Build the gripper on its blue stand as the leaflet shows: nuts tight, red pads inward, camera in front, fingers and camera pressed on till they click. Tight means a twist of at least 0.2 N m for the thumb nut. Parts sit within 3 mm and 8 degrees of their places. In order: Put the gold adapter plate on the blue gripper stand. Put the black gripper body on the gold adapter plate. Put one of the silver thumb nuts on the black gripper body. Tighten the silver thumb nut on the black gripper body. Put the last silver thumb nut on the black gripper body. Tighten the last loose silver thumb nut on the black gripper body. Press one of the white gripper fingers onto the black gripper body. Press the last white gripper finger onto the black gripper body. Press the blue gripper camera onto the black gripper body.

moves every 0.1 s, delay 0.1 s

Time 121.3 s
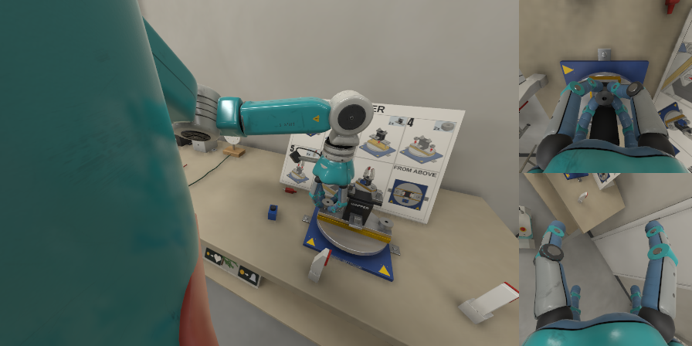C533 R601485178524566571597487479126t500427623i572500623m500572623r428500623e564504099 L541574328501600499470502595019t500513623i514500622m500480623r481500622e469523341 E560533

L500503500t499486492i480499488m498524487r522499488
L500505500t499486492i480498488m498524487r522499488
Lt499486492i480498488m498524487r522498488
Lt499486492i480498488m497524487r522498488
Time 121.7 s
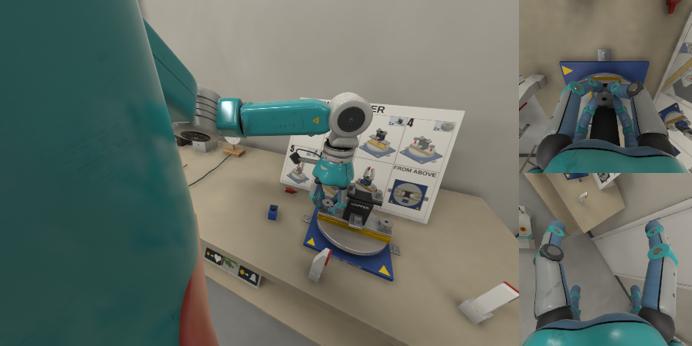C533 R601485177524566571597487479126t500427623i572500623m500572623r428500623e564504099 L541574328502600499470501596019t500512623i514500622m500480623r481500622e469523341 E560533

Lt499486492i480498488m497524487r522498488
Li480498489m497524487r522498488
Lt499489495i485499492m498519491r517499492
L500502500t500496499i494500498m499507498r506500498
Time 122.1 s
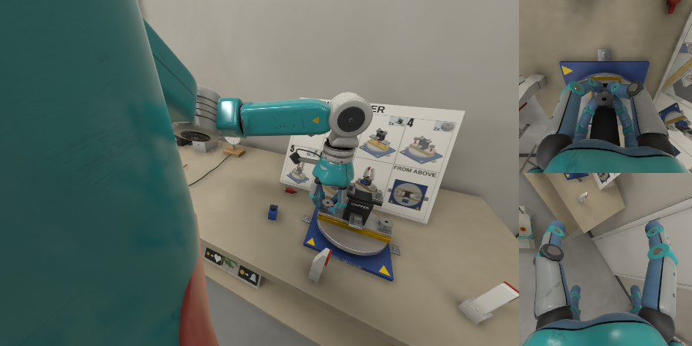C533 R601485177524566571597487479126t500427623i572500623m500572623r428500623e564504099 L541574328502600499470502596020t500513623i514500622m500480623r481500622e469523341 E560533

L500500500t500501500i501500500m500499500r499500500
L500500500t500502500i502500500m500498500r498500500
L500500500500500499500t500503500i503500500m500497500r497500500
L500498499499501497500t500504500i503500500m500496500r496500500
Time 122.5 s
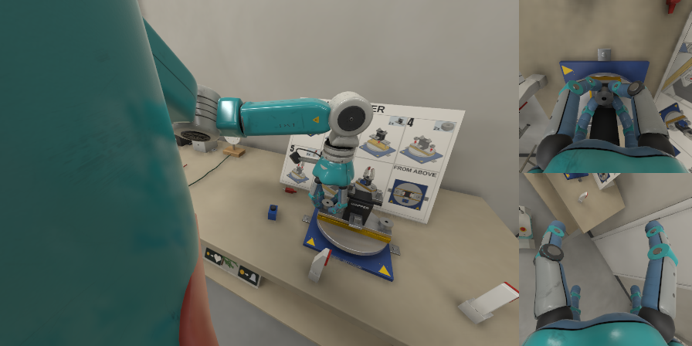C533 R601485178524566571597487479126t500427623i572500623m500572623r428500623e564504099 L541574328502600499470502596025t500515623i517500623m500477623r479500623e469523341 E560533

L500495498498501495500t500514500i513500500m500489500r488500500
L499496498497500491500t500521500i521500500m500481500r481500501
L498499499496500489500t500526499i526500500m500475500r475500500
L496501500498500490500t500519499i520500500m500482500
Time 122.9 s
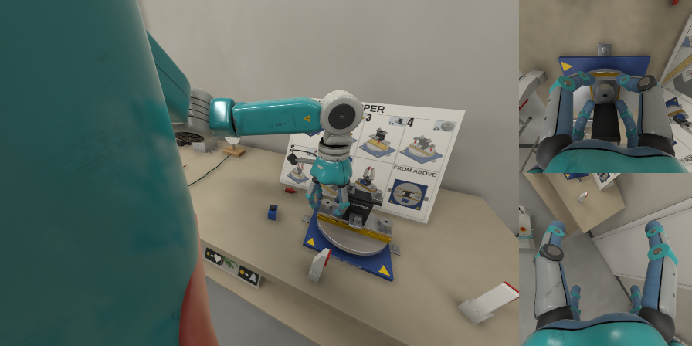C533 R601485178524566571597487479126t500427623i572500623m500572623r428500623e564504099 L541573327513599494472509595064t500537624i536500623m500460624r461500624e463524341 E560533

L496501500500500492500m500492500r491500500
L496502498501500494500t500504500m500499500
L495502498501500495500
L494503498501500495500
